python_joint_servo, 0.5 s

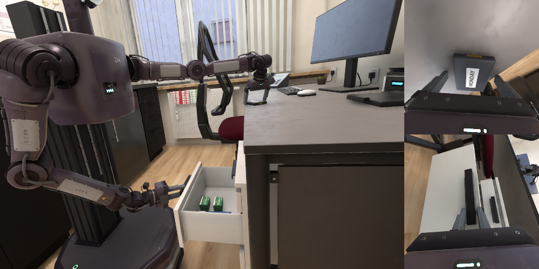R joints -25 3 -39 70 -1 35 82, 282 105 131, 76 64 -12, 16 0 99, 25. L joints 80 24 -3 15 -62 -107 158, 629 478 461, -19 32 -93, -87 -50 0, 110. Torso joints 476. Camera 584 -628 609, -23 93 -28, 97 21 -10
right.servo_j([-0.440, 0.058, -0.684, 1.222, -0.017, 0.604, 1.428])
right.gripper.move(0.025)
left.servo_j([1.388, 0.416, -0.047, 0.265, -1.086, -1.867, 2.764])
left.gripper.move(0.110)
torso.move(0.476)

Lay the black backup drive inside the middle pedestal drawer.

right.servo_j([-0.443, 0.059, -0.684, 1.230, -0.022, 0.590, 1.435])
right.gripper.move(0.012)
left.servo_j([1.389, 0.417, -0.048, 0.263, -1.079, -1.866, 2.756])
left.gripper.move(0.066)
